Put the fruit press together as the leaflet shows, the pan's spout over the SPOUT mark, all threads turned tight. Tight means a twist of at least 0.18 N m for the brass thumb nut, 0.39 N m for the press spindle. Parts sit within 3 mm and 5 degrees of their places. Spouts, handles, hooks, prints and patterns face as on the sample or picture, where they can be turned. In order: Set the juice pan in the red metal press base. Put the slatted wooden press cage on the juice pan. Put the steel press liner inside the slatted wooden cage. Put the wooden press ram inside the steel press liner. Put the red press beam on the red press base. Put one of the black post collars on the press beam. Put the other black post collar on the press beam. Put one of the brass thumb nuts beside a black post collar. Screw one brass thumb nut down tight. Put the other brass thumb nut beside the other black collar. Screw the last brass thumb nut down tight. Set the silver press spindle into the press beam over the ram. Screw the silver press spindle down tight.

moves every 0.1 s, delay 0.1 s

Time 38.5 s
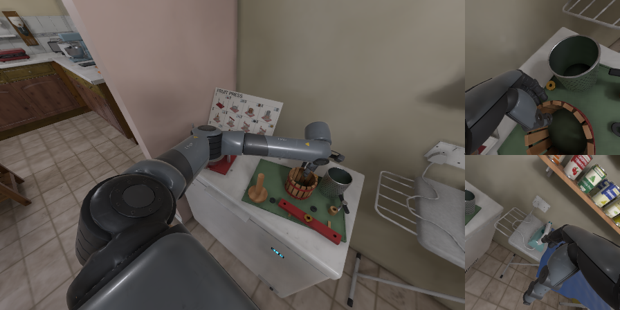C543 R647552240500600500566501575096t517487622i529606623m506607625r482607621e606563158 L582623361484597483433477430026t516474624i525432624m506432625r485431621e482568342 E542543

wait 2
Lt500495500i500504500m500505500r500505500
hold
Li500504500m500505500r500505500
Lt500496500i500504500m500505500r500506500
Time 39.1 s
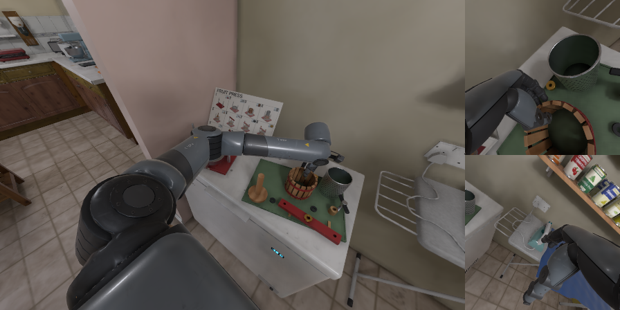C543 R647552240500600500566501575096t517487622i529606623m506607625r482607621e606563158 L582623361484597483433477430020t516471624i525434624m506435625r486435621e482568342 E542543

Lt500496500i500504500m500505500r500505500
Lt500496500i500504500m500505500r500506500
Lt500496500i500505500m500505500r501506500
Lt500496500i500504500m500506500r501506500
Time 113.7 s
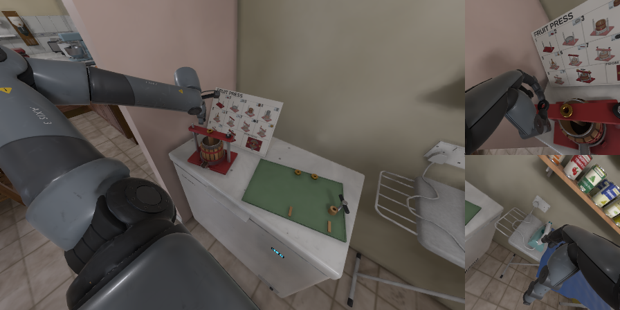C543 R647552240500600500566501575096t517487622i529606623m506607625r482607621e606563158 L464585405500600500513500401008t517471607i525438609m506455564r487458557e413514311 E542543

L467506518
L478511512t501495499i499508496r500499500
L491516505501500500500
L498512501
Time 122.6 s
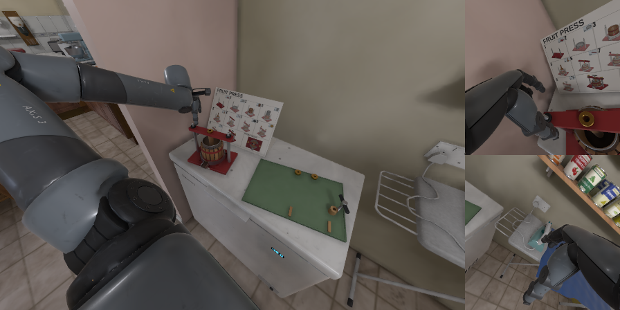C543 R647552240500600500566501575096t517487622i529606623m506607625r482607621e606563159 L463581409500600508510508401049t517499624i527410625m506456574r487460566e413512308 E542543

L550495485499502501500t500489500i499511500
L550497485499502500500t500490500i499510500
L549500485499502500500t500491500i500505500
L549503484499502500500t500502500i500502500
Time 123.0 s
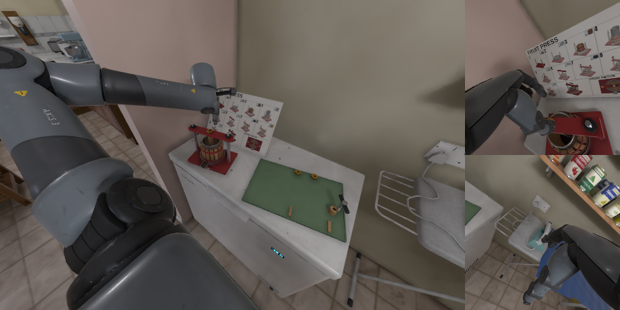C543 R647552240500600500566501575096t517487622i529606623m506607625r482607621e606563158 L485579402500600507507507400030t517487624i526423625m506456574r487460566e414518315 E542543

L550507485499502500500t500498499i499506499m500500499r500500499
L549509486499502500500t500500499i500501500m500500501r500500501
L549512486499502500500t500496500e525531530
L548514485t500498500i500501500m500500501r500500501e530531528
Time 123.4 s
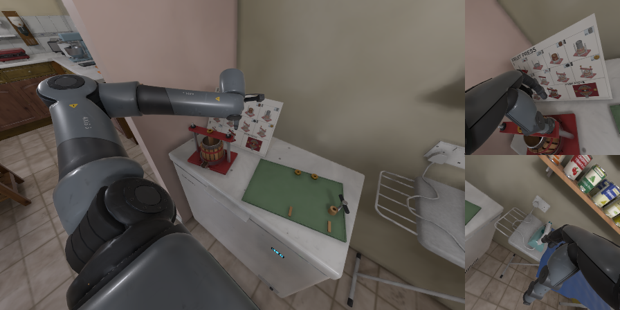C543 R647552240500600500566501575096t517487622i529606623m506607625r482607621e606563158 L507583395500600505504505400027t517485623i526427625m506456574r487460566e421531329 E542543

L548516485500502500500t500498500i500499500e532531525
L546518486499502500500
L546519486499502500500
L546520486499502500500
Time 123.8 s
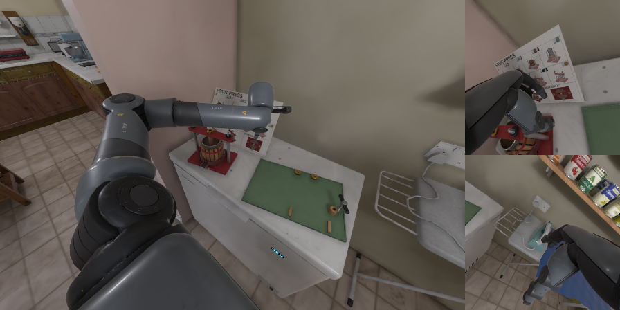C543 R647552240500600500566501575096t517487622i529606623m506607625r482607621e606563158 L528590389500600504502504400025t517483623i526426625m506456575r487460567e436545340 E542543

L545520486
L546520486500502500500
L546520486500502500500e542516505
L546520486499502500500e542514502
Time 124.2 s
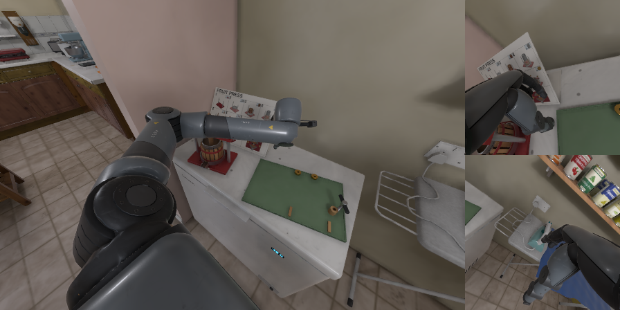C543 R647552240500600499566501575096t517487622i529606623m506607625r482607621e606563158 L548599383500600503499503400025t517483623i526425625m506456575r487460567e454556346 E542543

L546520486499502499500e542514499
L545520486e542513496
L545519486500502500500e543511493
L546520486499502500500e544509490
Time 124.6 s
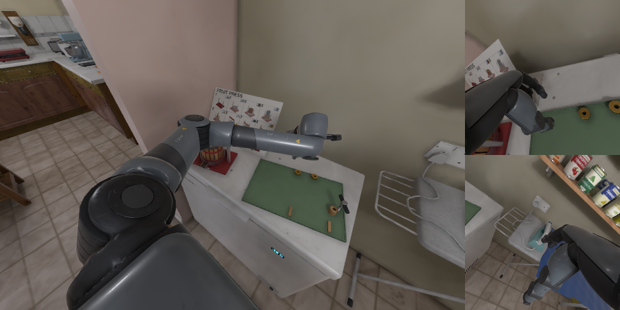C543 R647552240500600499566501575096t517487622i529606623m506607625r482607621e606563158 L569608376499600502497502400025t517483623i526425625m506456575r487460567e474562345 E542543

L546520486499502500500
L545519486
L539519488500501499500
L530521491500501499500
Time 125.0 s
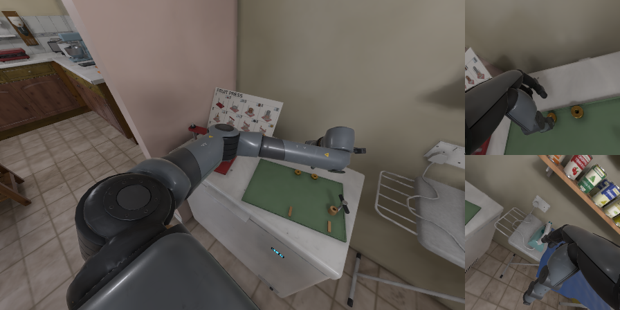C543 R647552240500600499566501575096t517487622i529606623m506607625r482607621e606563158 L589617370499600500494500400025t517483623i526425625m506456575r487460567e494565339 E542543

L519520495
L508519498
L501514500
hold
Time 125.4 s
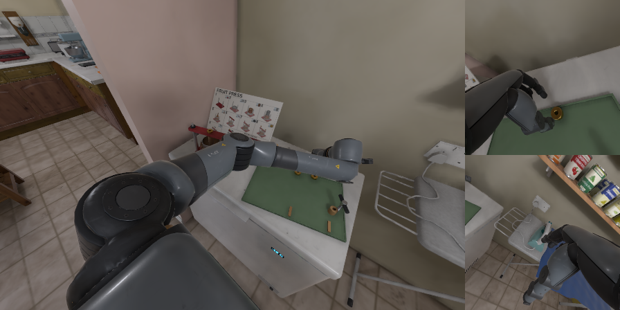C543 R647552240500600500566501575096t517487622i529606623m506607625r482607621e606563158 L596626368499600500493500400025t517483623i526425625m506456575r487460567e503569333 E542543

L500501500
L500500500
hold
L499505500
L499514499500500499500
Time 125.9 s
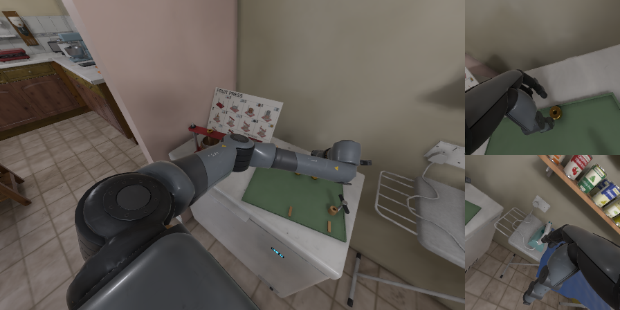C543 R647552240500600500566501575096t517487622i529606623m506607625r482607621e606563158 L596627368499600500493500400025t517483623i526425625m506456575r487460567e503570333 E542543

L499520499e501505498
L500520499
L500516500
L500513500
